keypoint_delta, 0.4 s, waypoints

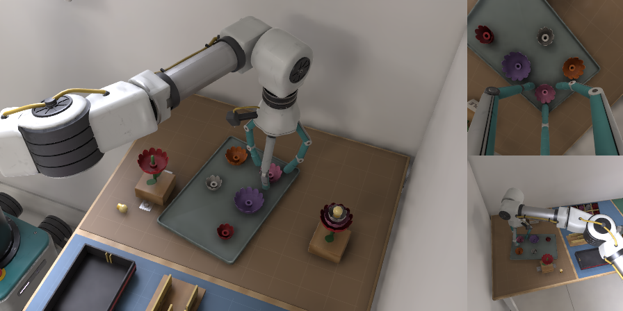R 100 963 772, 0 100 0, 28 0 96, 54, tips 0 -33 200, 29 17 199, -29 17 199. Camera 1787, 2 76 64, 100 -3 0

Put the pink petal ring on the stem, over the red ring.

R500500500504500512496500488t500507499i495497500m506496500
